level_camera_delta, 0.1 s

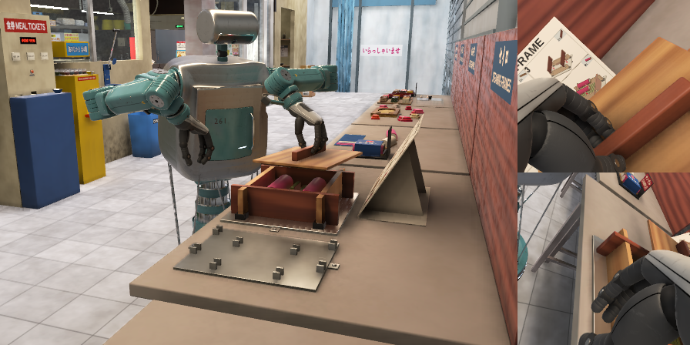R -177 310 1365, 0 100 0, 73 0 68, 24, tips 15 27 124, 21 66 125, 4 66 125. L 150 293 1439, 3 100 -5, -87 5 49, 12, tips 16 -34 123, 22 -60 125, 4 -61 125. Base. Camera 456, 0 25 97, 100 0 0

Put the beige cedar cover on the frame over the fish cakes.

R500500500500500500499t500499500i500500500m500500500 L473509472499485500488t503477491i498517494m499508497 B500500500
